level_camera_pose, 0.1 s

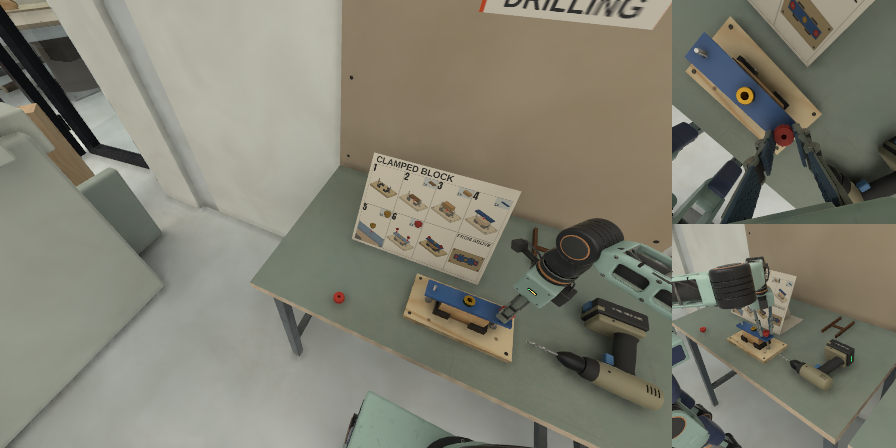R 426 655 294, 0 100 1, 82 -1 58, 31. Base. Head 26 49. Camera 773, 0 75 66, 100 0 0
R607664324500600501582499558031 B500500500 E500500

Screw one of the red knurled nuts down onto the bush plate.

R607664323500600501582499557046
